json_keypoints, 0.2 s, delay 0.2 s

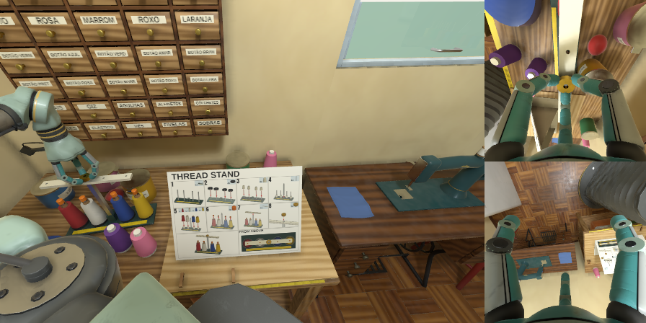R 336 -337 1405, 0 0 -100, 0 100 0, 142, tips 0 -82 147, 71 41 147, -71 41 147. L 186 726 1085, 0 -1 -100, 24 97 -1, 23, tips 0 20 146, 15 -10 146, -18 -10 146. Base. Camera 93 50 1536, 63 43 -65, 57 -82 0
{"right": {"points": [336.3, -336.5, 1525.1, 335.8, -417.7, 1405.2, 335.9, -255.6, 1405.0], "thumb": [0.0, -81.8, 146.7], "index": [70.7, 40.8, 146.7], "middle": [-70.7, 40.8, 146.7]}, "left": {"points": [186.7, 727.0, 1205.4, 191.4, 746.3, 1085.2, 181.1, 704.9, 1085.7], "thumb": [0.0, 19.6, 146.0], "index": [15.5, -9.7, 146.3], "middle": [-17.7, -9.6, 146.2]}, "base": [0.0, 0.0, 0.000]}

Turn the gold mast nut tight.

{"right": {"points": [336.2, -336.5, 1525.3, 335.9, -417.6, 1405.4, 335.9, -255.5, 1405.3], "middle": [-70.7, 40.8, 146.8]}, "left": {"points": [186.3, 727.1, 1205.7, 199.2, 729.7, 1085.6, 172.9, 720.4, 1085.8], "thumb": [0.0, 5.7, 139.3], "index": [-0.7, 3.6, 135.8], "middle": [1.0, 0.0, 136.1]}}
